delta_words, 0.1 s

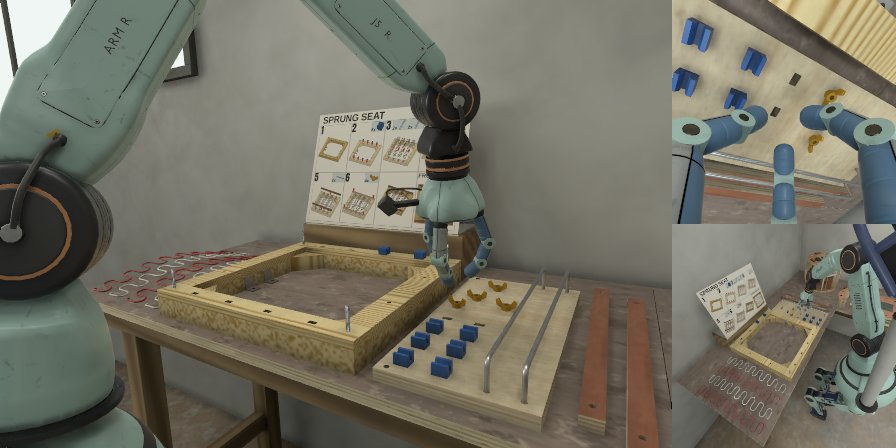R 172 192 617, 10 98 16, 57 -19 80, 30, tips 0 -23 147, 20 11 146, -20 12 146. Base. Camera 283, -1 18 98, 100 4 0

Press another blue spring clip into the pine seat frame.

R right 8 down 18 near 37 tipnear 1 open 1t500500500i500500500m500500500 B500500500
